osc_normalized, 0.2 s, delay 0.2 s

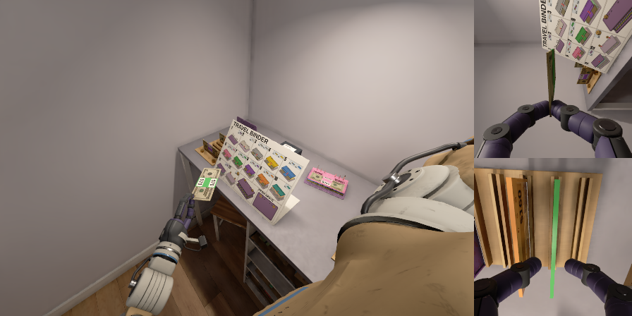R -36 -560 138, 15 0 -99, -1 100 0, 24, tips 0 -21 146, 0 20 146. L 429 -173 227, 66 -75 -3, -5 -1 -100, 0, tips 0 4 145, 0 -8 145. Base. Head -40 39. Camera 78 -59 670, 59 -50 -63, -65 -76 0

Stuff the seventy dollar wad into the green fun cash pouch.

[0.010, -0.003, -0.070, 0.000, 0.000, 0.000, 0.84, 0.000, 0.022, 0.000, 0.000, -0.021, 0.000, 0.000, 0.000, 0.000, 0.000, 0.000, 0.000, 1.00, 0.000, 0.000, 0.000, 0.000, 0.000, 0.000, 0.000, 0.000, 0.000, 0.000, 0.000]
